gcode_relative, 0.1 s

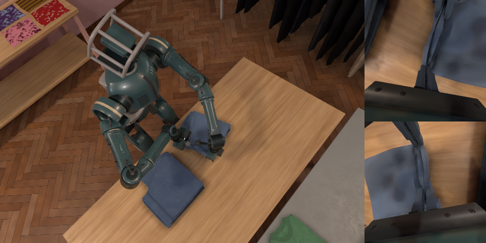R 383 -83 839, 40 21 -89, 2 -98 -22, 7. L 511 -87 838, -14 -1 -99, -1 100 -1, 3. Base. Camera 755 -526 2135, -33 37 -87, 87 48 -12

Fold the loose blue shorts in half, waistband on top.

T1 G91 G1 X0.1 Y-3.7 Z-0.4 A1.0 B0.4 C0.0 S7.1
T2 G91 G1 X-0.3 Y-3.9 Z0.1 A-0.1 B-0.9 C0.0 S0.0
